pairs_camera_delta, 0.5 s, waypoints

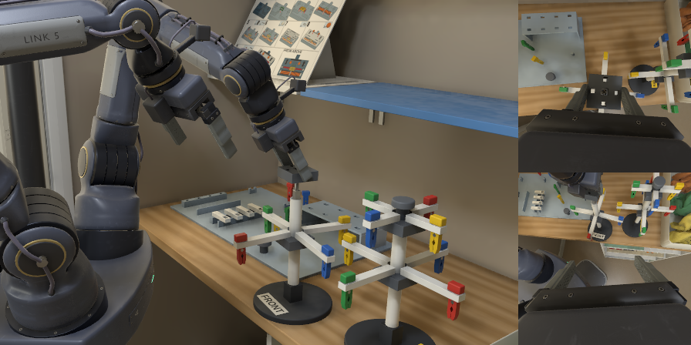R -89 -48 860, 37 70 62, 72 21 -66, 110. L 75 -6 1100, 44 78 45, 44 25 -86, 60. Base. Camera 597, 2 -96 -28

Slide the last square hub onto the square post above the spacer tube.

R: position x=+0 y=+0 z=+0 | L: position x=+0 y=+13 z=+4 grip=-8 | base forward=+0 left=+0 turn_left=+0.0
